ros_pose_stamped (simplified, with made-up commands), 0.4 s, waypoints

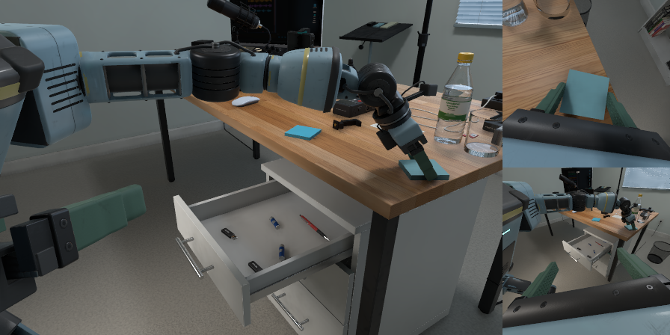R 431 -52 955, -3 95 -30, 97 10 21, 110. L 785 528 758, 55 13 -82, 21 -98 -1, 75. Camera 621 -214 1085, -25 87 -43, 97 26 -3
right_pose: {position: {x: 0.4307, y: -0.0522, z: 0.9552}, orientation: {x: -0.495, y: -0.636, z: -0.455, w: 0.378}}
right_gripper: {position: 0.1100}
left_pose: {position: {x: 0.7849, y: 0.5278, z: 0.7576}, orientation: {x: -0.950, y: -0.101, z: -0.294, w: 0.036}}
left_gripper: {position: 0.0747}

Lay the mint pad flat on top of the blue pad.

left_pose: {position: {x: 0.7557, y: 0.5455, z: 0.7933}, orientation: {x: -0.942, y: -0.157, z: -0.292, w: 0.053}}
left_gripper: {position: 0.0648}
